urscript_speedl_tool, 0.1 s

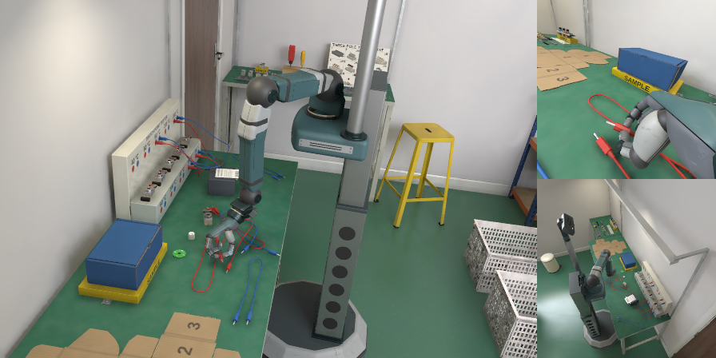R -78 1000 1301, 11 86 -51, -98 0 -21, 0, tips 17 34 107, 19 54 109, 7 44 65. Base. Camera 1824, 4 47 88, 100 -8 0

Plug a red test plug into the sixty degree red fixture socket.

speedl(in_tool([0.028, 0.004, -0.041, 0.00, 0.00, 0.00]), a=5)
rq_move(255)
set_thumb([0.005, 0.041, -0.032])
set_index([0.009, -0.027, -0.033])
set_middle([0.000, 0.005, -0.010])
set_base([0.000, 0.000, 0.00])
